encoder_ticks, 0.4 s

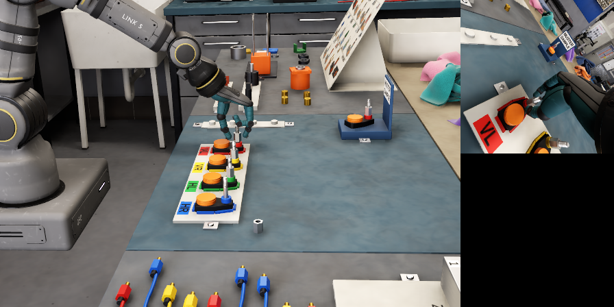R joints 3 6 19 120 -1 18 -3, 476 134 46, 0 -1 -100, 95 32 -1, 13, tips 13 21 104, 13 58 105, 5 37 62. Torso joints 470. Base. Camera 574 -1055 469, -9 93 -37, 100 8 -4
2083,2118,2266,3412,2039,2249,2016,13,13,21,104,13,58,105,5,37,62,470,0,0,2048

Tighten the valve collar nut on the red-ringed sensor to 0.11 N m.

2370,2234,2486,3304,2386,2445,1254,13,13,22,104,13,57,105,5,36,62,470,0,0,2048
